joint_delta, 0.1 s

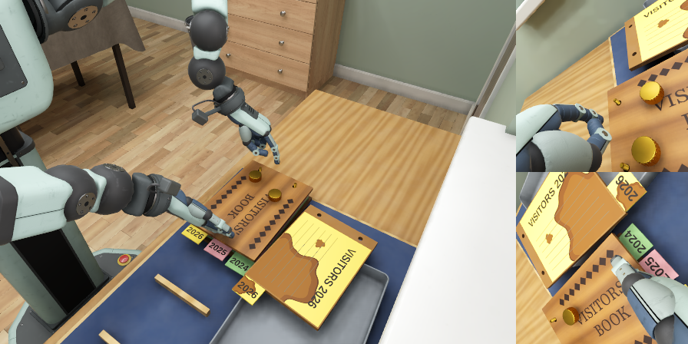R joints 93 7 57 106 8 30 82, 432 180 144, 21 98 -4, 32 -11 -94, 25, tips 46 87 62, 22 121 81, 4 127 87, -15 121 82. L joints 137 57 10 136 38 42 -6, 390 330 100, 0 -9 -100, -89 -46 4, 0, tips 28 -66 79, 24 -92 102, 4 -34 54, -8 -31 49. Torso joints 731. Base. Camera 717 -154 595, -40 61 -68, 84 55 1

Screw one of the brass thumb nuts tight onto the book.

R494500497495492497494501t500500500i500501499m500501499r500501500 L496493506504502500508500t500500500i500500501m500501500r500500501 B500500500
